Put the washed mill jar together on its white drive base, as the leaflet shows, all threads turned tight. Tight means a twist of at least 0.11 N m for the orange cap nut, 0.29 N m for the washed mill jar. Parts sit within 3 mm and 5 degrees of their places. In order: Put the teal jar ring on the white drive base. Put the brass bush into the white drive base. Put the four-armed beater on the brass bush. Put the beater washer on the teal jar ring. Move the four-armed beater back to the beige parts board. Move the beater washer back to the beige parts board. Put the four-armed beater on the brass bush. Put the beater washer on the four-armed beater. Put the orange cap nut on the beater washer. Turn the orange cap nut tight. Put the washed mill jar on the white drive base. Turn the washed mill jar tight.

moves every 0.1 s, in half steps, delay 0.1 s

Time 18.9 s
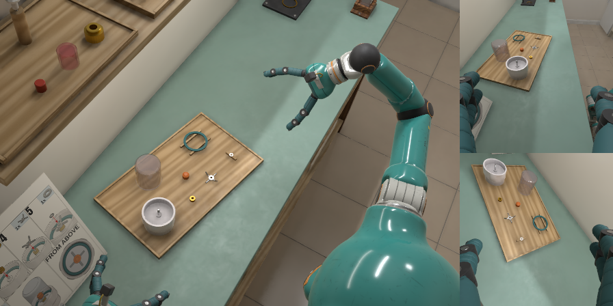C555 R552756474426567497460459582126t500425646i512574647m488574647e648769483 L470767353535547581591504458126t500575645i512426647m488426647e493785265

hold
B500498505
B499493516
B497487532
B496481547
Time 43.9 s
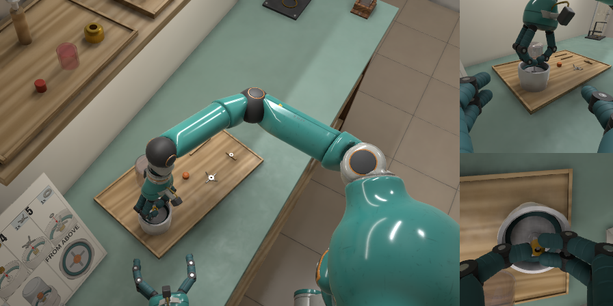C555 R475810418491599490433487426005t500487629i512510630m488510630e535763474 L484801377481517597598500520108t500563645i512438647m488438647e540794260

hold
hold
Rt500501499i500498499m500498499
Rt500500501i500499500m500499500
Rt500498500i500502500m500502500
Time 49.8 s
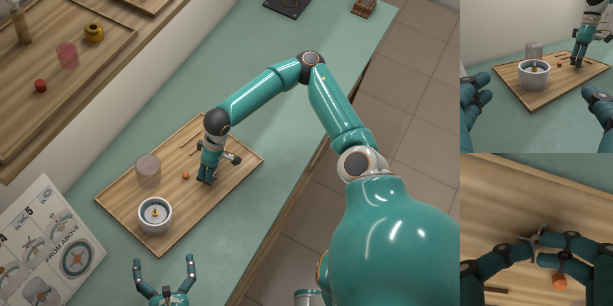C555 R511823456497600495464495407005t500487629i512513632m488507628e572754503 L484801377481517597598500520108t500563645i512438647m488438647e540794260

R500500500
hold
R498486496
R495462494500496500500
R482440482498490501500e484486490
R468428467497486499500e461492482
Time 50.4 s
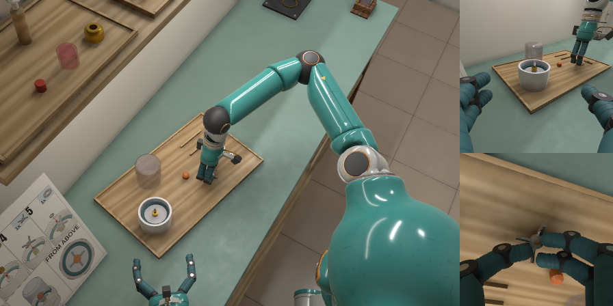C555 R510818455497600495466495406005t500487629i512513632m488506628e570752502 L484801377481517597598500520108t500563645i512438647m488438647e540794260

R452432450497482499500e439506473
R442446440496478500500t500504498i500492496e425514462
R435460434496474502500e421516455
R431470430496470502500e415514443
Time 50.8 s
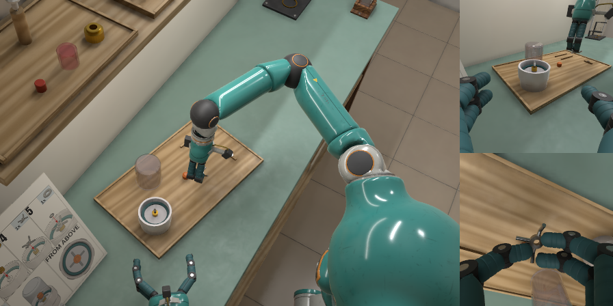C555 R501805446498600493477493403005t500487629i512513632m488506628e560753497 L484801377481517597598500520108t500563645i512438647m488438647e540794260

R430480428496470500500t500504498
R430490428496474502500
R430502428498478501500
R431508432498482501500t500504498i500493496m500500501
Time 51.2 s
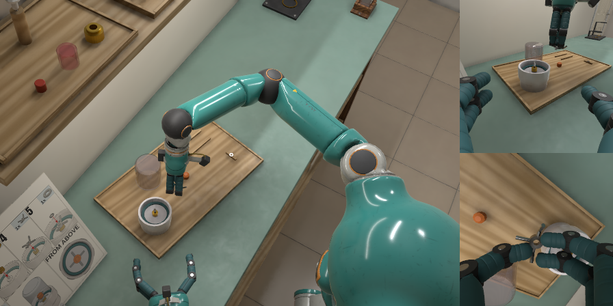C555 R486801430500600490498490400005t500487630i512513632m488506628e543756484 L484801377481517597598500520108t500563645i512438647m488438647e540794260

R444518443498488501500
R463528463498494501500
R482526482499498503500
R493514495t500503498m500501500
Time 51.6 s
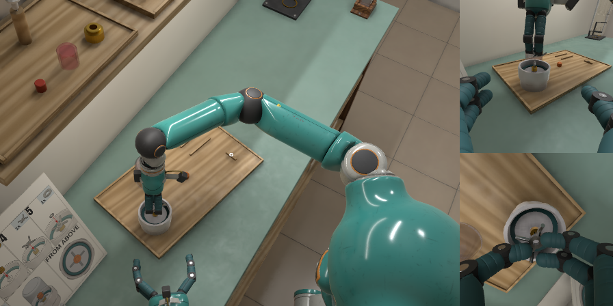C555 R474804418501599489508489401005t500487630i512512631m488507629e532759470 L484801377481517597598500520108t500563645i512438647m488438647e540794260

Ri500494497
Rt500503499
hold
R501504502t500504498
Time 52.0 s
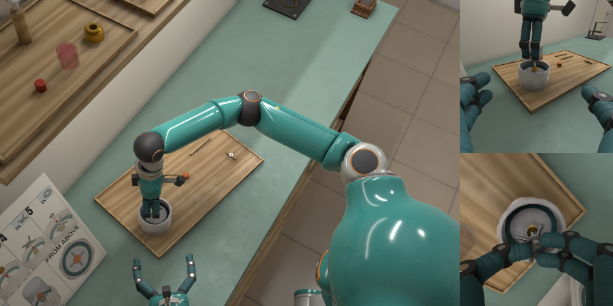C555 R473806417500599489508489401006t500487630i512512631m488507629e532760469 L484801377481517597598500520108t500563645i512438647m488438647e540794260

R501510502
R499512503
R498510501
R500508500
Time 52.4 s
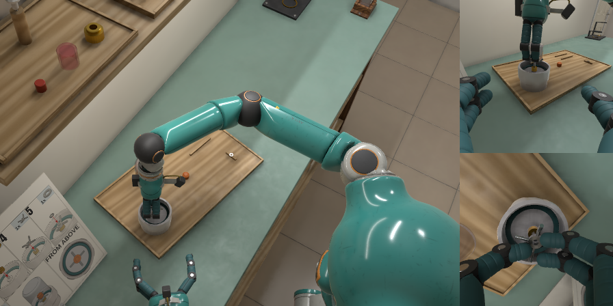C555 R473807418500599489508489401006t500487631i512512631m488507629e532761470 L484801377481517597598500520108t500563645i512438647m488438647e540794260

R500506500
R500506500
R500508500
R500508500
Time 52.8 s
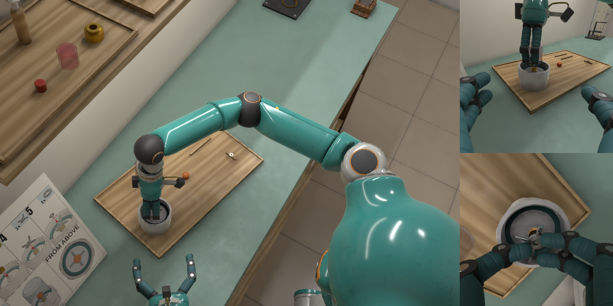C555 R473809418500599489508489401006t500487631i512512631m488507629e532762470 L484801377481517597598500520108t500563645i512438647m488438647e540794260

R500508500
hold
hold
R500500500
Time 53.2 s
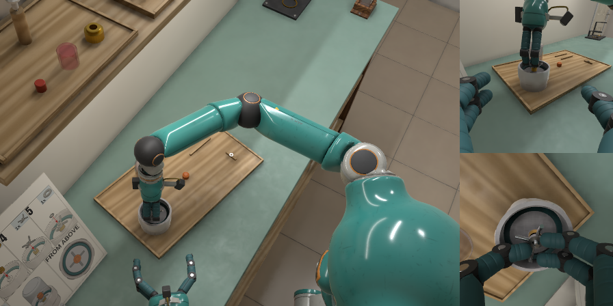C555 R473810418500599489508489401006t500487631i512512631m488507629e532763470 L484801377481517597598500520108t500563645i512438647m488438647e540794260

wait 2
Rt500502499i500497499
Rt500501500i500499500
Rt500498500i500502500m500502500
Rt500497500i500503500m500503500
Rt500495500i500505500m500506500
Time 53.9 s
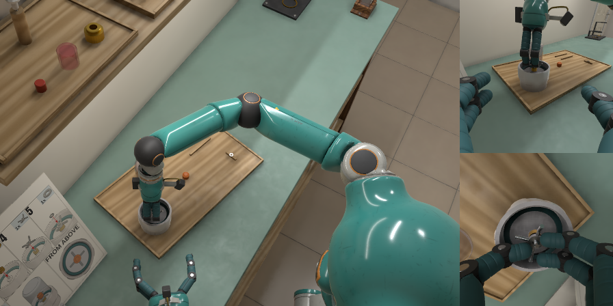C555 R473810418500599489508489401006t500486631i512512631m488508629e532763470 L484801377481517597598500520108t500563645i512438647m488438647e540794260

Rt500497500i500503500m500506501
Rt500499499i500502499m500505501
hold
Rm500502501
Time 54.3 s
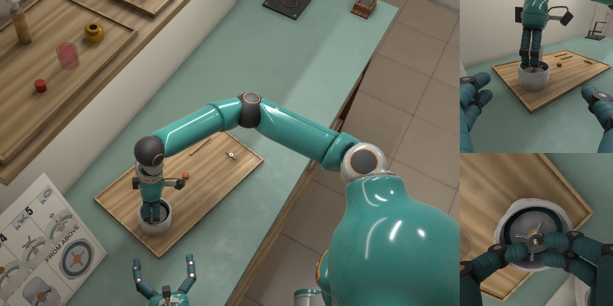C555 R473810418500599489508489401015t500482631i512516631m488514630e532763470 L484801377481517597598500520108t500563645i512438647m488438647e540794260

hold
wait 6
R504474503500498500500t500501500i500499500m500499500
R510450511502498504500e506470512
R532448533504496516500e535466552
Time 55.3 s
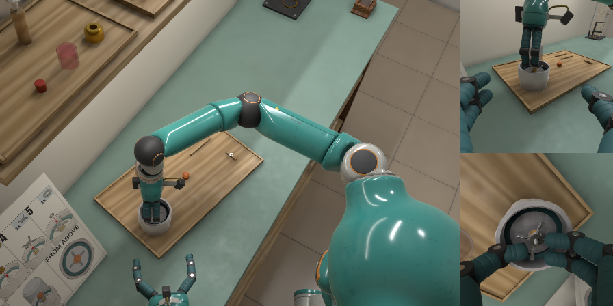C555 R474808418500599489509489401016t500483630i512516630m488515631e532762470 L484801377481517597598500520108t500563645i512438647m488438647e540794260

R557466559506492526500i500499500
R570480576510488533500
R574492579514486536500
R575498576515484533500
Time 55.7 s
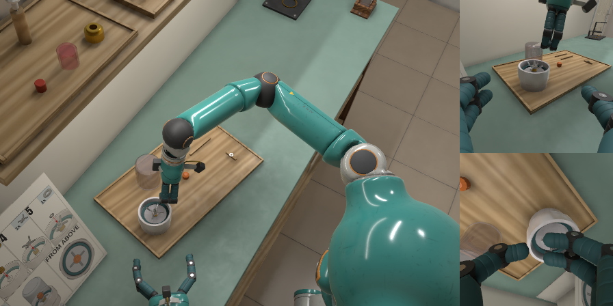C555 R483801429484598493515496401014t500484630i512515630m488515631e545756486 L484801377481517597598500520108t500563645i512438647m488438647e540794260

R574502575515482526500
R572508575514480515500
R570512576513478504500
R570516576511478490500
